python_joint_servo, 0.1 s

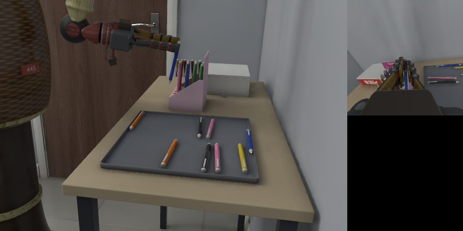R joints -23 29 65 101 -8 -95 12, 510 247 211, 84 51 -17, 46 -85 -24, 9. Torso joints 421. Base. Camera 893 -656 347, -36 87 -34, 92 39 2
arm.servo_j([-0.404, 0.505, 1.138, 1.755, -0.136, -1.658, 0.213])
arm.gripper.move(0.009)
torso.move(0.421)
base.move(0.000, 0.000, 0.000)

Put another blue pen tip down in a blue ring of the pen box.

arm.servo_j([-0.413, 0.610, 1.176, 1.589, -0.202, -1.805, 0.069])
arm.gripper.move(0.000)
